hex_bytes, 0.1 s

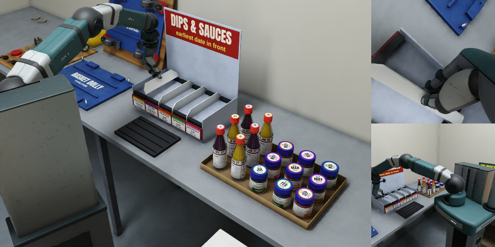R -139 832 1506, 46 81 -36, -55 58 60, 0, tips 14 38 124, 23 50 126, 6 54 124. Base. Camera 963, -2 58 81, 100 3 0

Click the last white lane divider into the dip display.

7F681B8147EB7F9873FFF800800800800800800800800800800800800
